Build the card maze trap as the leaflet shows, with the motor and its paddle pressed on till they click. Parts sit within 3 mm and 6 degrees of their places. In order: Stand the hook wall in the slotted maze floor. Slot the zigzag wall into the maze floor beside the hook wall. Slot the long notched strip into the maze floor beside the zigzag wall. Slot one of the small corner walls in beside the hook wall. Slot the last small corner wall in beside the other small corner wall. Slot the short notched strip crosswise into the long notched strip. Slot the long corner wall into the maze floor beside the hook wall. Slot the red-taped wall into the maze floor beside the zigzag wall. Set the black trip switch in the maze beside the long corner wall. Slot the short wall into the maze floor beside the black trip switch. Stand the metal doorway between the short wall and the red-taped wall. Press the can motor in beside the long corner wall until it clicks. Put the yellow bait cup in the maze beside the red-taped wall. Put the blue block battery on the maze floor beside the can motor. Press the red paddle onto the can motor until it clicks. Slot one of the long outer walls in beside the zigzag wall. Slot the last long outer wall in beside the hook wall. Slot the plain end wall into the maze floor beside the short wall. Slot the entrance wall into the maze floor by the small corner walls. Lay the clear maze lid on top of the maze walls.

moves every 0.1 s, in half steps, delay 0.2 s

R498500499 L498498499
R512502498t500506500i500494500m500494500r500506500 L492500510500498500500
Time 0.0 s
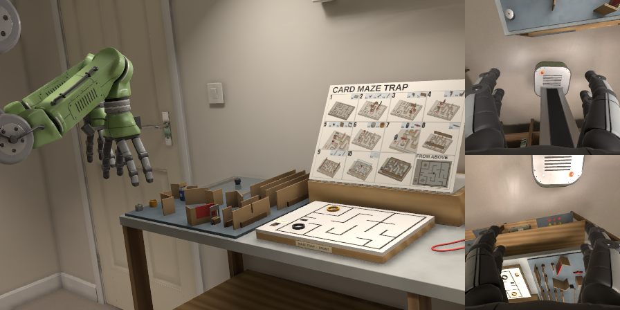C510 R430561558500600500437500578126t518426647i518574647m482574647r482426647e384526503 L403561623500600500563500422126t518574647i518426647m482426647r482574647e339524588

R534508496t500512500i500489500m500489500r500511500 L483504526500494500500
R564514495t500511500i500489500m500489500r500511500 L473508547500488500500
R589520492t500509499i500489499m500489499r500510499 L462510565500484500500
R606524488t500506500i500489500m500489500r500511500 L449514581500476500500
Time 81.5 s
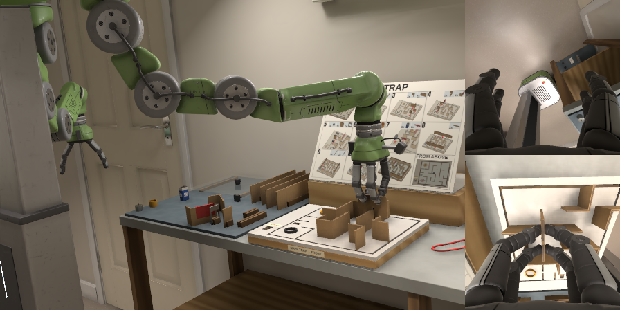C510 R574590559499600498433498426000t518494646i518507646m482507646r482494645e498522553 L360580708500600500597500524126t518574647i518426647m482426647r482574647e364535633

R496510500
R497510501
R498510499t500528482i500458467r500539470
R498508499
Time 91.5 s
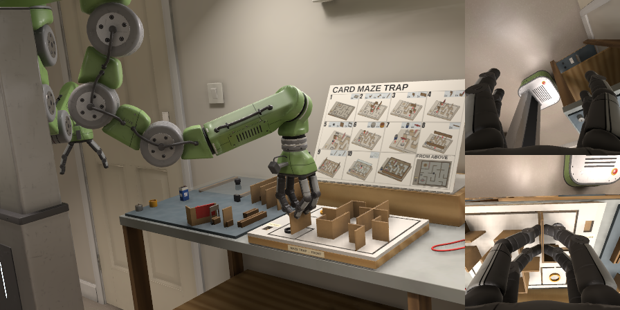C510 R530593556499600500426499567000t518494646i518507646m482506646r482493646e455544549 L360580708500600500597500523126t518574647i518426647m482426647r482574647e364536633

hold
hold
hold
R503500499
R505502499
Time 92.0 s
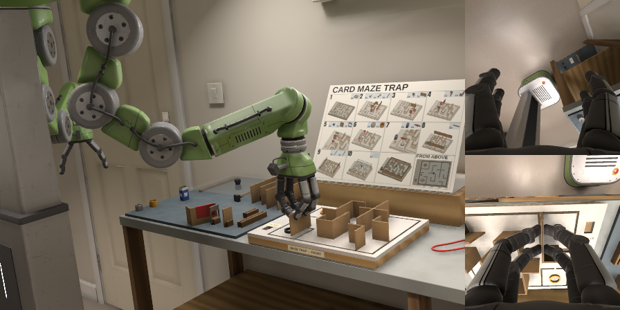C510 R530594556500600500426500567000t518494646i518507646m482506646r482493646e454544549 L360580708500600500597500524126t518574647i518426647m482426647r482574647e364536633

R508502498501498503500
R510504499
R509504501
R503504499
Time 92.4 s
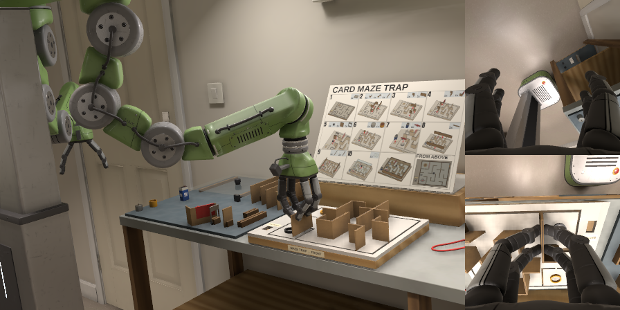C510 R531594556498600500426499567000t518494646i518507646m482506646r482493646e457543549 L360580708500600500597500524126t518574647i518426647m482426647r482574647e364536633

R498504499
R498504499
R498506499
R499506497
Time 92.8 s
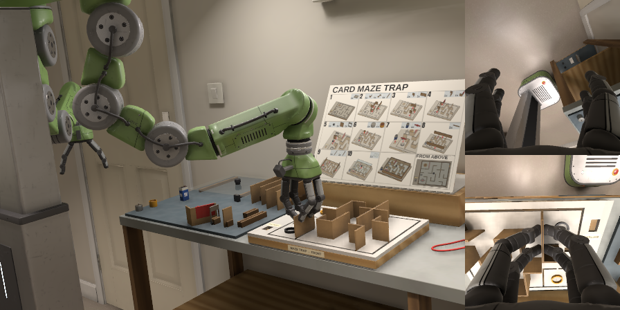C510 R532596556498600500426498567000t518494646i518507646m482506646r482493646e457544549 L360580708500600500597500524126t518574647i518426647m482426647r482574647e364536633

R499506497
R499506497
R498506499
R498506499
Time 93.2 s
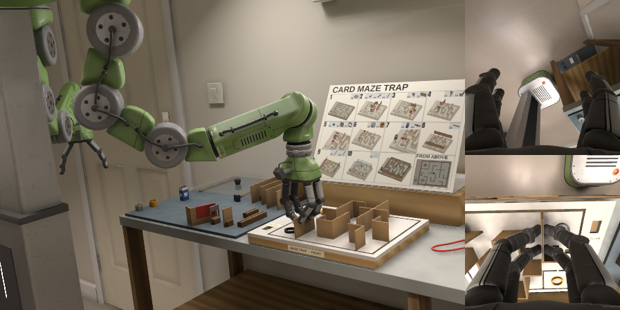C510 R532597556498600500426498567000t518494646i518507646m482506646r482493646e457544549 L360580708500600500597500524126t518574647i518426647m482426647r482574647e364536633

hold
Rt500528481i500457466m500459468r500539471
hold
hold
Rt500515492i500475486m500477487r500522488
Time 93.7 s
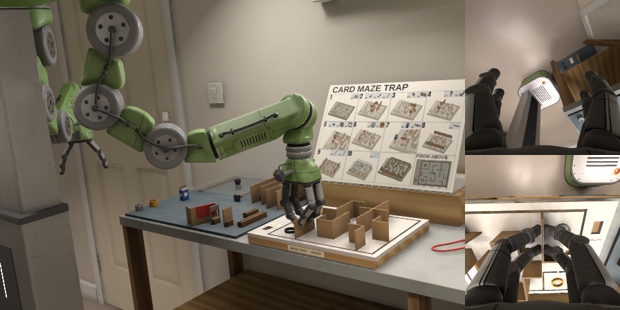C510 R532598556499600500426499567000t518494646i518507646m482506646r482493646e457545549 L360580708500600500597500524126t518574647i518426647m482426647r482574647e364536633

Rt500500501i500499500m500499500r500501500
Rt500499500i500501500m500501500r500499500
R498504499t500499500i500501500m500501500r500499500
Rt500499499i500501499m500501499r500499499
Rt500498499i500502499m500502499r500498499
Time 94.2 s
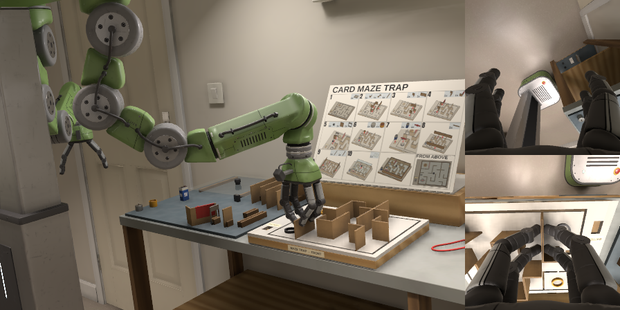C510 R532598556499600500426499567002t518491647i518509647m482509646r482491646e457545549 L360580708500600500597500524126t518574647i518426647m482426647r482574647e364536633

Rt500495500i500506500m500506500r500495500
Rt500494500i500506500r500495500
Rt500496501r500496501
Rt500499500i500501500
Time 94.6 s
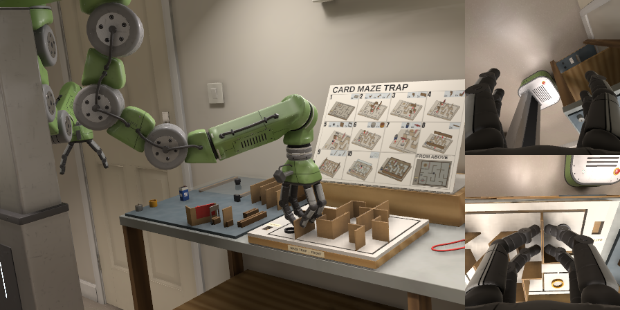C510 R532598556498600500426498567011t518487646i518513646m482513646r482487646e457545549 L360580708500600500597500524126t518574647i518426647m482426647r482574647e364536633

hold
hold
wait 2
R499492497
R499478497
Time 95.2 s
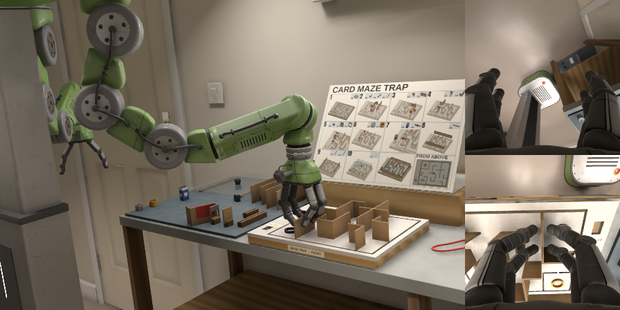C510 R532598556498600500426499567013t518486646i518514646m482515646r482485647e457545549 L360580708500600500597500524126t518574647i518426647m482426647r482574647e364536633

R498468499
R498468499
R498476499
hold
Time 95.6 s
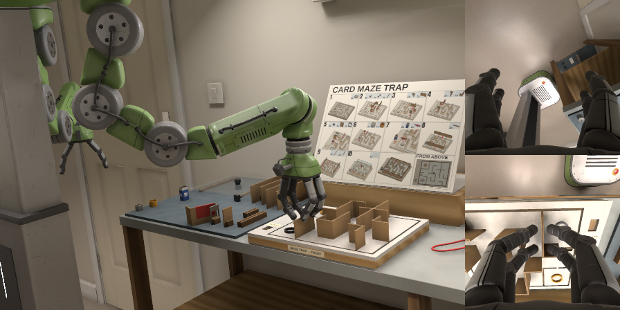C510 R532592556499600501426499567013t518486646i518514646m482515646r482485647e457543549 L360580708500600500597500524126t518574647i518426647m482426647r482574647e364536633

hold
hold
hold
R496486519500496500500t500498500i500502500m500502500r500498500
R493474544500490500500
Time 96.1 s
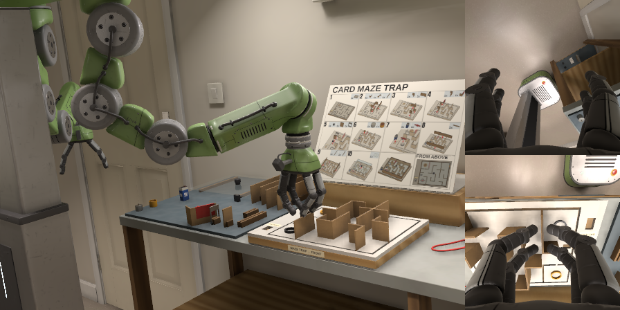C510 R532591556498600500426499567013t518486646i518514646m482515646r482485647e457542549 L360580708500600500597500524126t518574647i518426647m482426647r482574647e364536633

R488476578500482500500
R483488603500476500500
R480494620500470500500
R477498625502466501500
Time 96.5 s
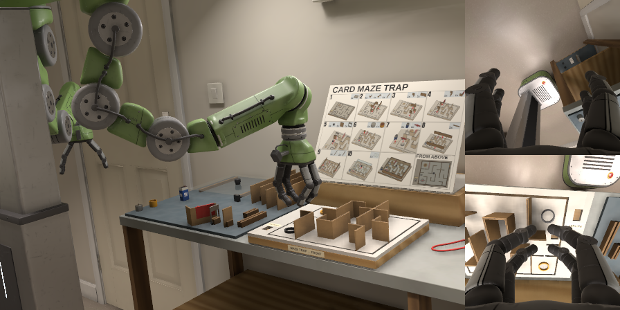C510 R530587571499600500418499557016t518484646i518516646m482516646r482483647e458541552 L360580708500600500597500524126t518574647i518426647m482426647r482574647e364536633

R465498625503462499500
R449498618503458499500
R425498602503454499500
R404498583503454499500
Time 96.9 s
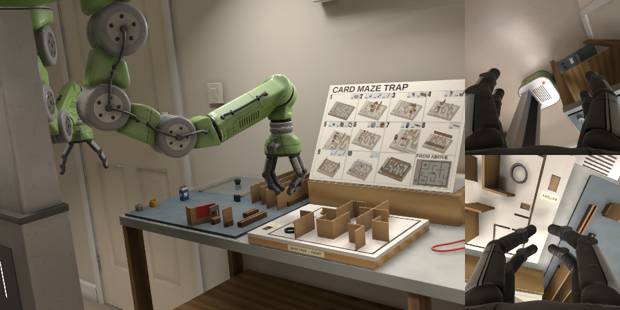C510 R521587600499600499404499529017t518484646i518516646m482517646r482483647e458540559 L360580708500600500597500524126t518574647i518426647m482426647r482574647e364536633

R385500561503454499500
R373500540502454501500
R369500524502456501500
R368500517502458501500
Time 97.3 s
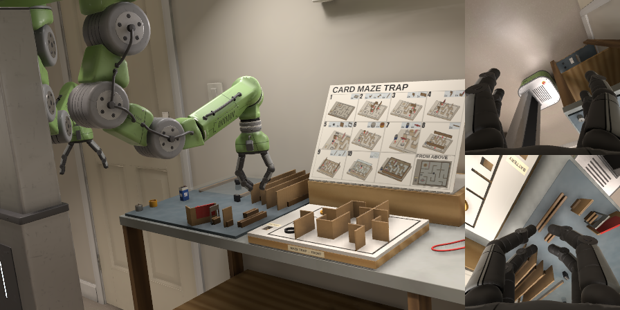C510 R497587612500600499400500496017t518484646i518516646m482517646r482483647e448542558 L360580708500600500597500524126t518574647i518426647m482426647r482574647e364536633

R370500513501460503500
R370502513501462503500e468496459
R377510513501468503500e478498462
R390518511501474503500
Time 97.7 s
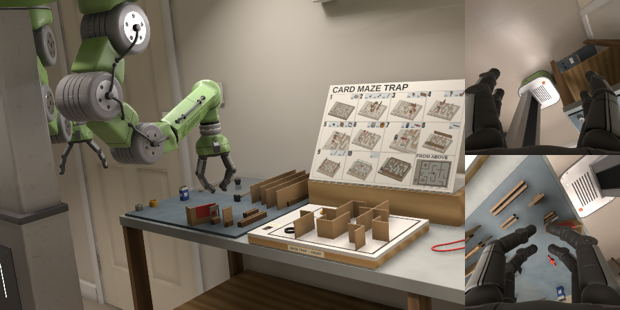C510 R473587616501600499404501472017t518484646i518516646m482517646r482483647e439542549 L360580708500600500597500524126t518574647i518426647m482426647r482574647e364536633

R425530506501484503500
R460536502501492503500
R485528498501496503500
R497510498
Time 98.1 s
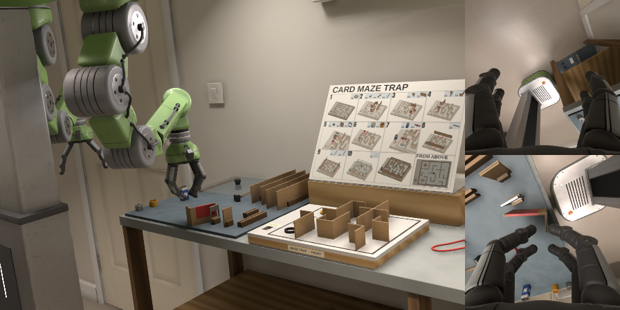C510 R456594618501600499409500459017t518484646i518516646m482517646r482483647e437544544 L360580708500600500597500524126t518574647i518426647m482426647r482574647e364536633

hold
hold
R499512497t500504500i500495500m500496500r500505500
R498526496
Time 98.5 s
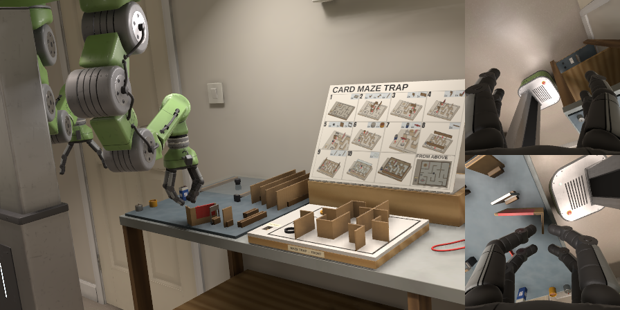C510 R456594618500600500409500459017t518484646i518516646m482517646r482483647e437545544 L360580708500600500597500524126t518574647i518426647m482426647r482574647e364536633

R499528497t500504500m500496500r500505500
R499522497t500504500i500495500m500496500r500505500
Rt500504500i500495500m500496500r500505500
Rt500504500i500495500m500496500r500505500
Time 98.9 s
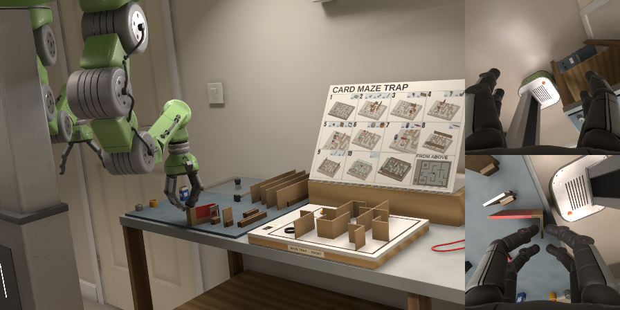C510 R455600617500600499409500459005t518489646i518510647m482512646r482489647e437547544 L360580708500600500597500524126t518574647i518426647m482426647r482574647e364536633

R499500497t500504500i500495500m500495500r500505500
Rt500499500i500499500m500495500r500504500
Ri500500499m500495500
Rt500512494i500482491m500485492r500516491
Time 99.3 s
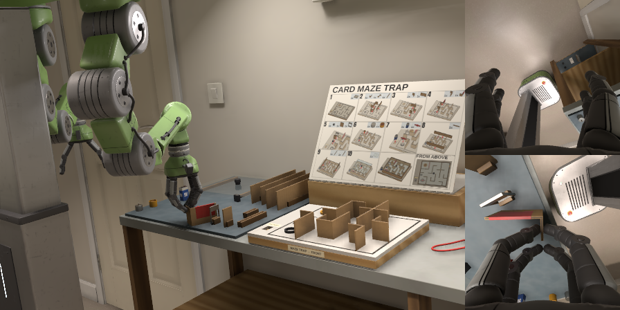C510 R455600617500600500409500459001t518491647i518508647m482508647r482494647e437547543 L360580708500600500597500524126t518574647i518426647m482426647r482574647e364536633

Rt500524487i500467479m500470480r500531479
Rt500531480i500458468m500461468r500541466
R501496498r500540468
R499482497t500529481m500462471
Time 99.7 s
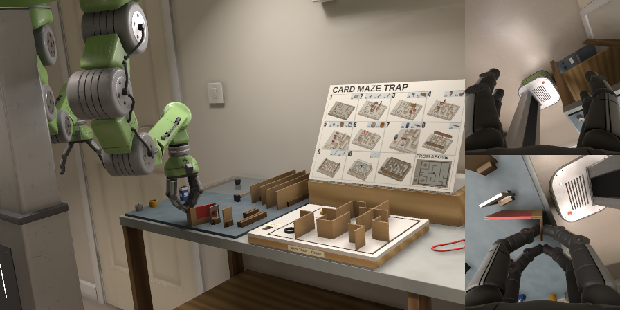C510 R455600617500600500409500459000t518493646i518506646m482505645r482496646e437547543 L360580708500600500597500524126t518574647i518426647m482426647r482574647e364536633

R499464497r500539469
R499436497
R508416498
R542418494500496500500
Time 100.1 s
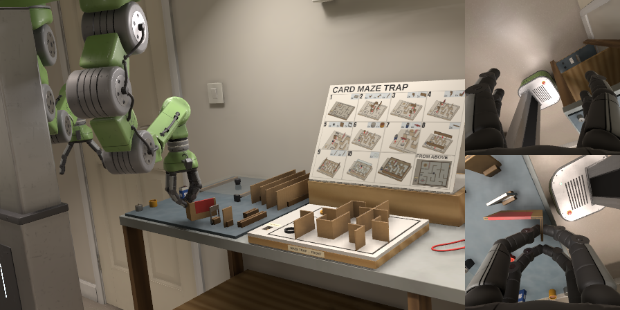C510 R456590617500600500409500459000t518493645i518506646m482505645r482496645e437544544 L360580708500600500597500524126t518574647i518426647m482426647r482574647e364536633

R582438489500492500500
R615466485500490500500
R632486483500486500500
R640496481500484500500
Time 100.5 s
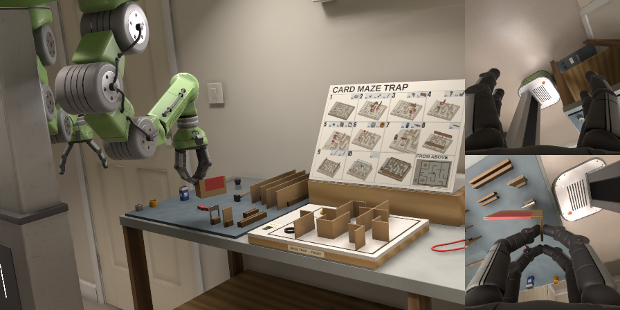C510 R474579615499600501412500453000t518493645i518506646m482505645r482496645e438537548 L360580708500600500597500524126t518574647i518426647m482426647r482574647e364536633

R639498478499482497500
R638500473499480497500
R635500465499480497500
R631500453502482497500
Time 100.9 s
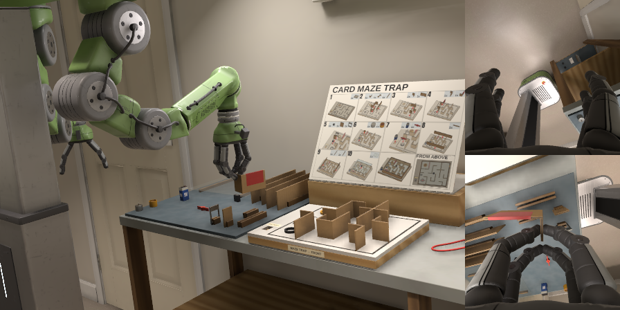C510 R499579612498600500418499443000t518493645i518506646m482505645r482496645e448534557 L360580708500600500597500524126t518574647i518426647m482426647r482574647e364536633

R627500439502482497500
R619500425499482497500
R611500414499482497500
R603506409500484496500
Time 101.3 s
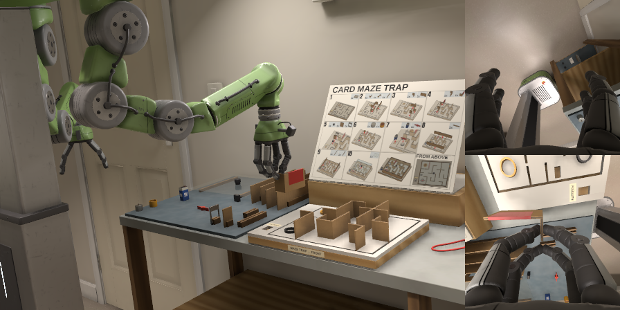C510 R528580598498600500427499432000t518493645i518506646m482505645r482496645e461531561 L360580708500600500597500524126t518574647i518426647m482426647r482574647e364536633

R595518411500488496500
R564544440499492497500
R530566471
R508562491e501520498
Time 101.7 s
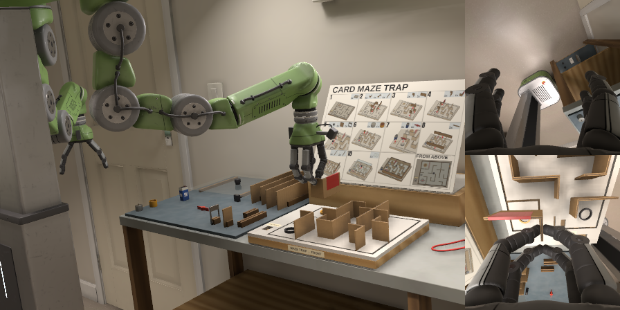C510 R544584584499600501432500426000t518493645i518506646m482505645r482496645e472530559 L360580708500600500597500524126t518574647i518426647m482426647r482574647e364536633

R501542498
R497522501
hold
hold
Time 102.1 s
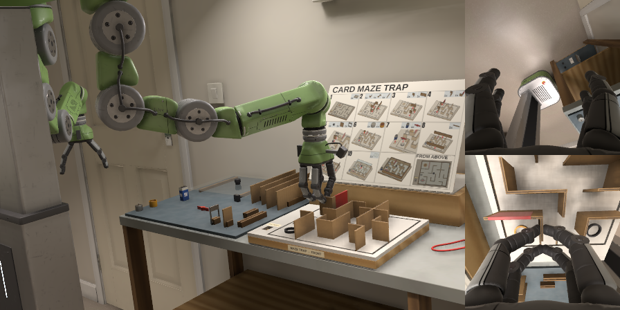C510 R545594583499600500432500426000t518493645i518506646m482505645r482496645e473533558 L360580708500600500597500524126t518574647i518426647m482426647r482574647e364536633

hold
hold
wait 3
R497500501
R496500507
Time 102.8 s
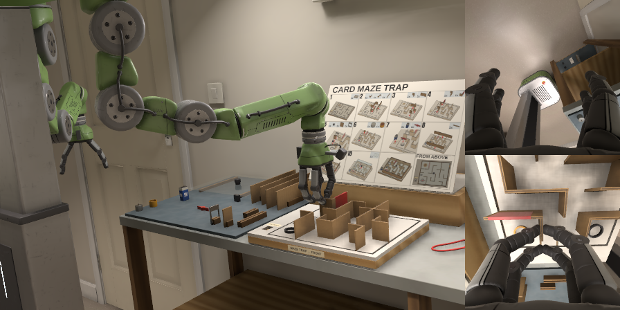C510 R545594583500600500432500426000t518493645i518506646m482505645r482496645e472533558 L360580708500600500597500524126t518574647i518426647m482426647r482574647e364536633

R495500509498498499500
R497500510
R496502507497500501500
R498504503
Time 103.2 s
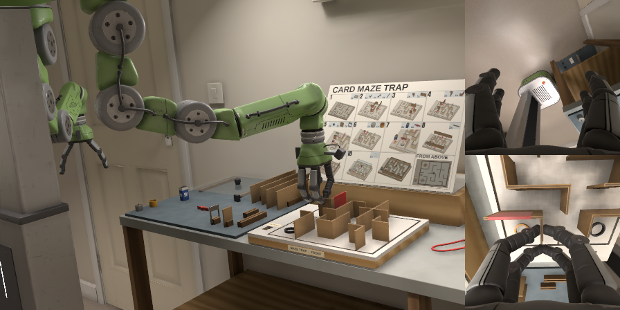C510 R545594585500600499433500426000t518493645i518506646m482505645r482496645e472534559 L360580708500600500597500524126t518574647i518426647m482426647r482574647e364536633

R498504499
R498504499
R498506499
R498506499
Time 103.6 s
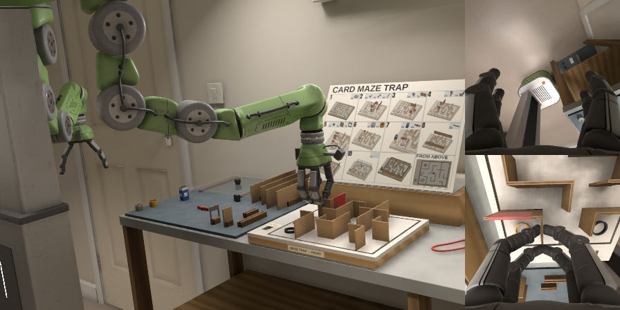C510 R545596585499600498433498426000t518493645i518506646m482505645r482496645e472534560 L360580708500600500597500524126t518574647i518426647m482426647r482574647e364536633

R499506497
R499506497
R498506499
R498504499501500498500
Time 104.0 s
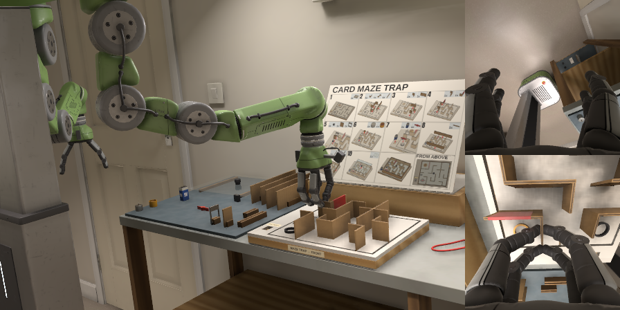C510 R545597585499600498433498426000t519493645i518506646m482505645r482496645e472534560 L360580708500600500597500524126t518574647i518426647m482426647r482574647e364536633

R498504499
hold
hold
hold
